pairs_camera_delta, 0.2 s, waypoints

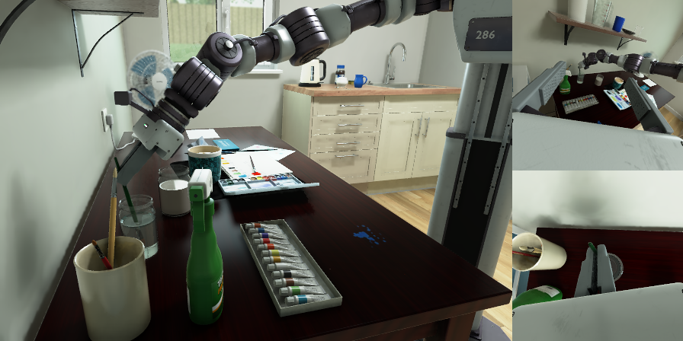R -246 24 585, -62 78 -4, -51 -36 78, 3. L 388 -266 398, -95 -4 30, 29 -31 90, 104. Camera 371, 1 -95 -32

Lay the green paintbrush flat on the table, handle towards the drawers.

R: position x=+7 y=-35 z=-4 rotation rx=-2.3 ry=-0.9 rz=+1.0 grip=-3 | L: position x=+0 y=-1 z=+1 rotation rx=-0.1 ry=-0.1 rz=+0.0
